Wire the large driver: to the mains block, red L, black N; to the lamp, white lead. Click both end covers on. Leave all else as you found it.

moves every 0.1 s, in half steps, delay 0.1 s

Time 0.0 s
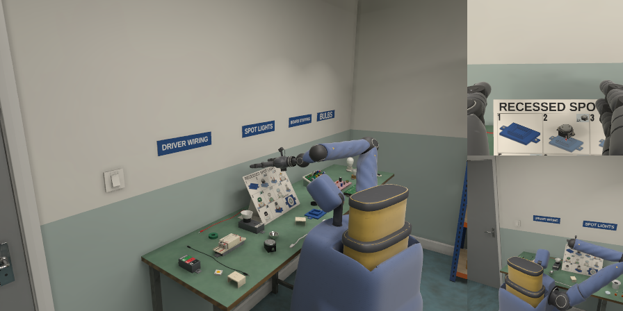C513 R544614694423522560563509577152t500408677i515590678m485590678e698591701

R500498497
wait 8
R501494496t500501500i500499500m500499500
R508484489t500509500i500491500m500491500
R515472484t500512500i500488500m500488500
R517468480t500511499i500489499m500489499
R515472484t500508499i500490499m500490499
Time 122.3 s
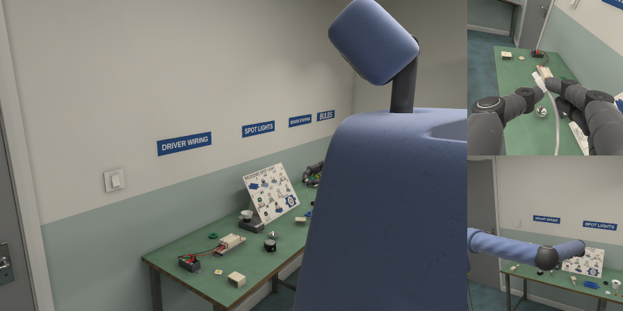C513 R594613619414543472459474587007t500488675i515508676m485525678e718550537

R478410549486502479500e409456572
R463426560487502480500e390442580
R446450565489504482500e375438576
R437472568492504481500e372428571
R436484569495504484500e365428563
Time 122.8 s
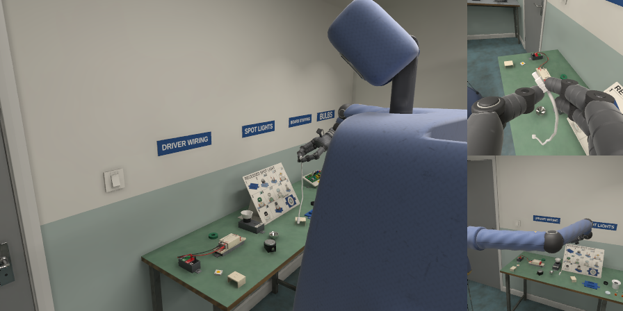C513 R588591634421552468459494591007t500488675i515508676m485525678e697538553

R440486567496504485500e361440558
R443490560498504486500e364448548
R451494548497504488500e374458538
R471492528
hold
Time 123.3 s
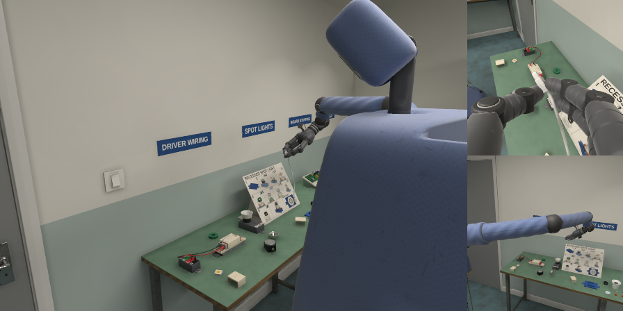C513 R574589651427560467462504592007t500488675i515508676m485525678e665522565

hold
hold
hold
R496500495501500498500
hold
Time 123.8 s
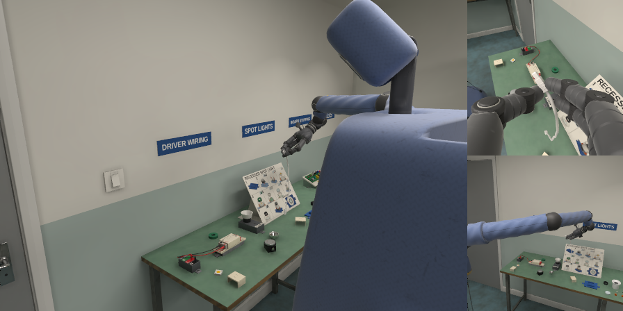C513 R572588652428561467462504592007t500488675i515508676m485525678e662521566

hold
R499496494
hold
hold
hold
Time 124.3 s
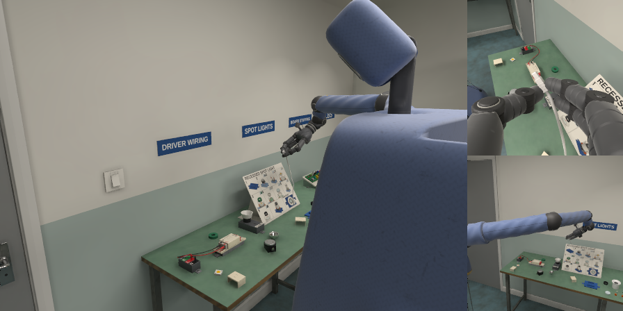C513 R572588652428561468462504592007t500488675i515508676m485525678e662521566

hold
hold
hold
hold
hold
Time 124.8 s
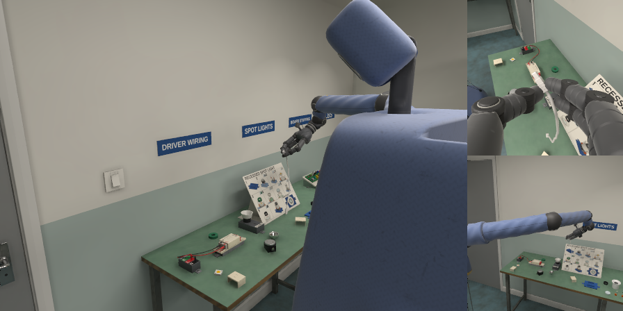C513 R572589652428561468462504592007t500488675i515508676m485525678e662521566

hold
hold
hold
hold
hold
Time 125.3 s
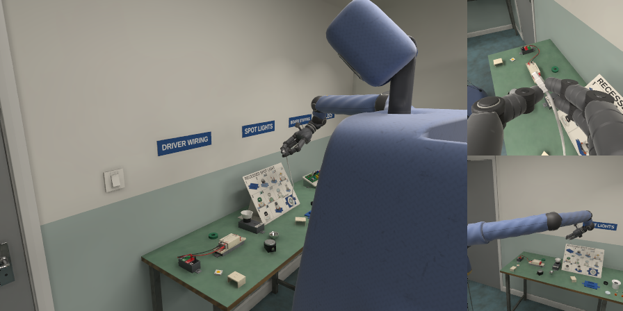C513 R572589652428561468462504592007t500488675i515508676m485525678e662521566

hold
hold
hold
hold
hold
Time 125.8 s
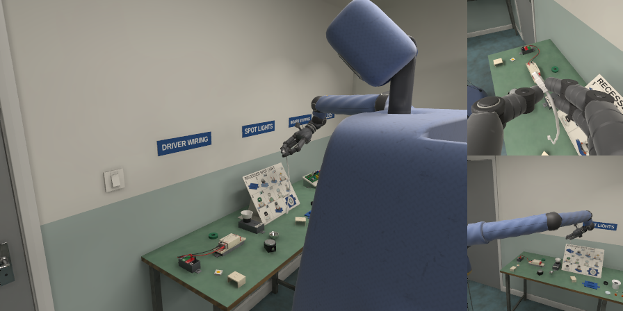C513 R572589652428561468462504592007t500488675i515508676m485525678e662521566

hold
hold
hold
hold
hold
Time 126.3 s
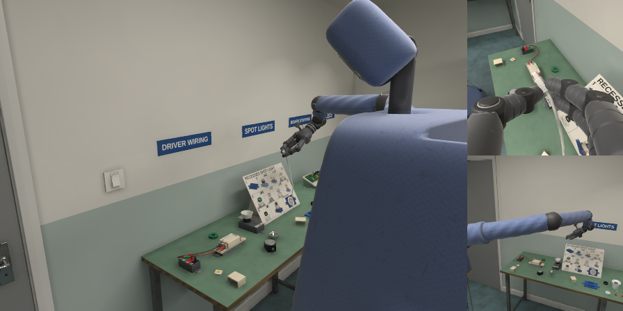C513 R572589652428561468462504592007t500488675i515508676m485525678e662521566

hold
hold
hold
hold
hold
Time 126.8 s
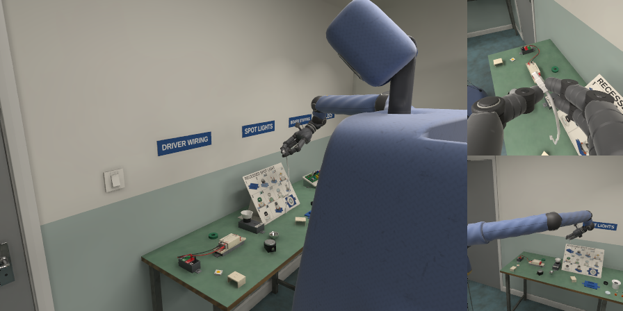C513 R572589652428561468462504592007t500488675i515508676m485525678e662521566

hold
hold
hold
hold
hold
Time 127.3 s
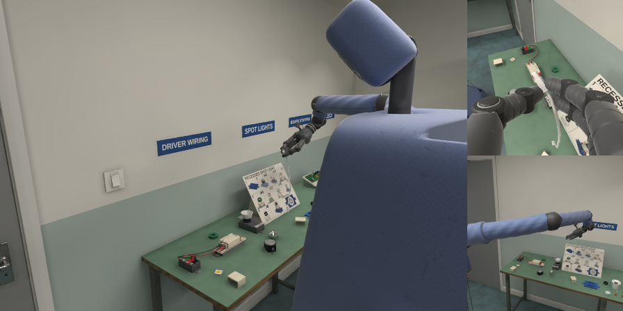C513 R572589652428561468462504592007t500488675i515508676m485525678e662521566

hold
hold
hold
hold
hold
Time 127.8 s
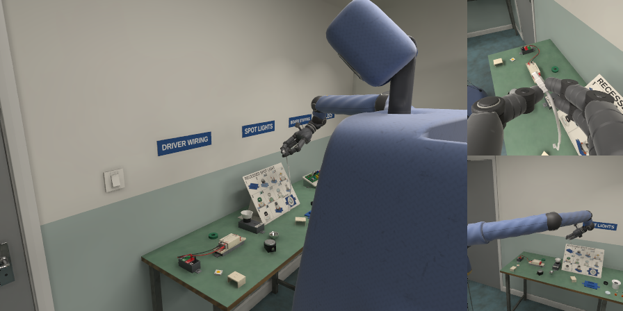C513 R572589652428561468462504592007t500488675i515508676m485525678e662521566

hold
hold
hold
hold
hold
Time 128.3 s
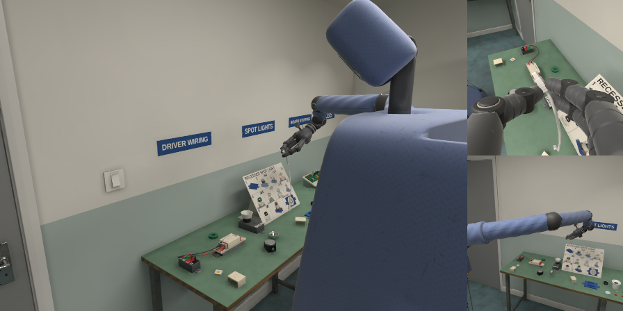C513 R572589652428561468462504592007t500488675i515508676m485525678e662521566

hold
hold
hold
hold
R507512508504502491500
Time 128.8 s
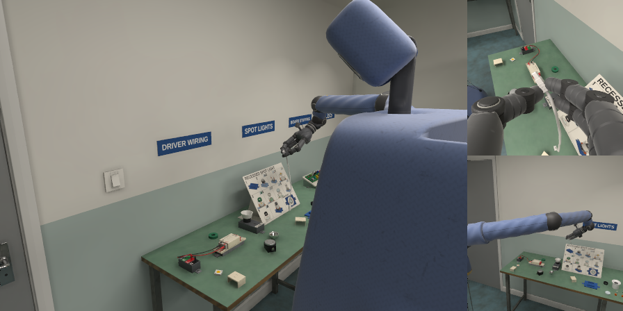C513 R572589652428561468462504592007t500488675i515508676m485525678e662521566

R513528522508502483500
R514534528510500480500
R514534531511500476500
R516534529511502476500
R511538526511502476500
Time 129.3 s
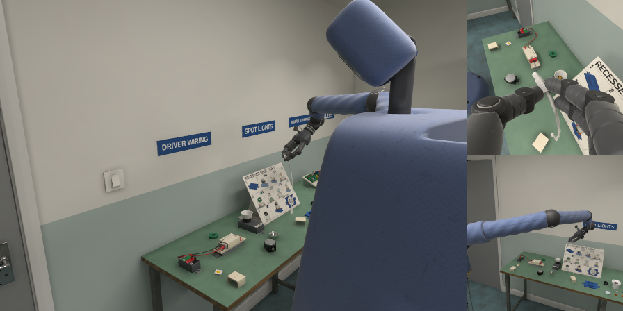C513 R576596659437573472463504593007t500488675i515508676m485525678e651518567

R496550509510500477500
R474560491508500479500
R458566473505500484500
R449564462502498487500e487526508
R444562458501498488500
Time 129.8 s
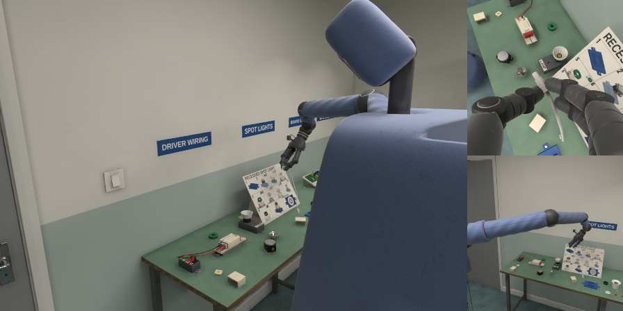C513 R573612661452585478464504593007t500488675i515508676m485525678e645521569

R444560458500498490500
R444562458500500490500
R443562460501500488500
R444560461501500488500
R444560458501500488500e458524509
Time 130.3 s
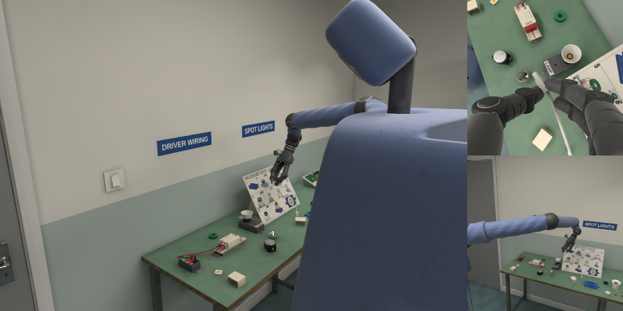C513 R558629651462590477463508593007t500488675i515508676m485525678e642527571

R446560459503500490500
R444560458504500488500
R444562458504502488500
R444562458504502488500
R444560461502502487500
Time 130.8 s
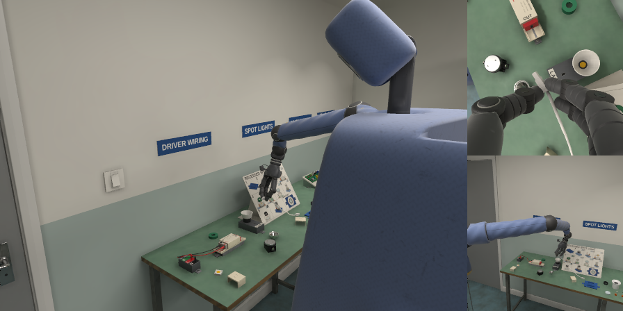C513 R543647641472594479464510593007t500488675i515508676m485525678e633533572

R443560460502502487500e431528506
R446560459505502486500
R452558461506502489500
R455556466506504492500
R462556471506506492500
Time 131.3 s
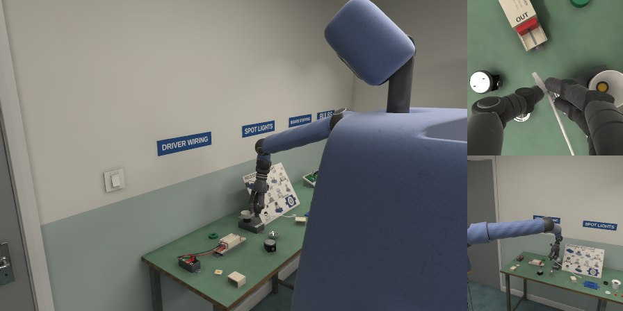C513 R529664631483597483467511594007t500488675i515508676m485525678e619539573

R465552474508508493500e460534500
R468550476508508496500e464532498
R470548477507508498500e468532499
R476542479505508496500e468534499
R485526484
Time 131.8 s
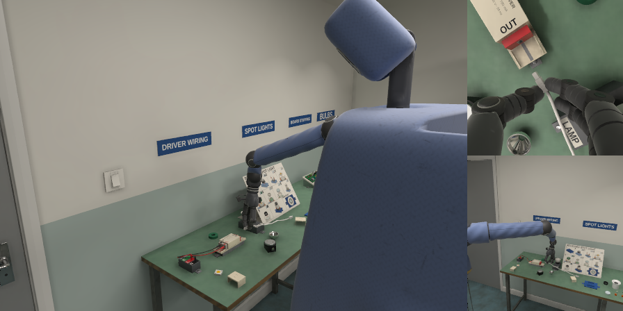C513 R520679625488599489474507596007t500488675i515508676m485525678e610546573

R494502495
hold
hold
hold
hold
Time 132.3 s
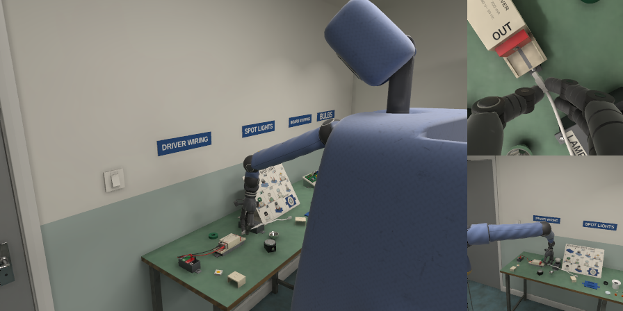C513 R518683623489599490476507597007t500488676i515508676m485525678e608549573

R487500478498504499500
R476502459497506498500
R471502458497504498500
R478500469
R486498479499502502500
